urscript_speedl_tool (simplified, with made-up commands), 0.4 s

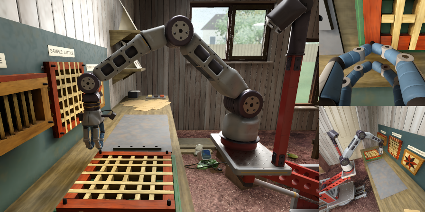R -257 318 674, 1 100 0, -1 0 -100, 0, tips 18 -6 146, 18 7 147, -18 7 146, -18 -6 146. Camera 1245, 0 23 97, 100 0 0

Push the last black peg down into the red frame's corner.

speedl(in_tool([-0.004, 0.003, 0.017, 0.00, -0.02, 0.00]), a=5)
rq_move(255)
set_thumb([0.000, 0.000, 0.000])
set_index([0.000, 0.000, 0.000])
set_middle([0.000, 0.000, 0.000])
set_ring([0.000, 0.000, 0.000])
